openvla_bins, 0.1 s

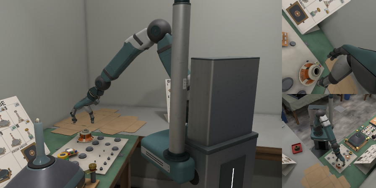R -293 136 1135, 1 91 41, -99 -5 13, 77, tips 15 1 124, 24 93 126, 7 93 125. Base. Camera 473, 0 -98 -21

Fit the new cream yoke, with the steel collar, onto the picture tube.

128 131 129 128 128 128 205 128 128 128 128 128 128 128 128 128 128 128 128
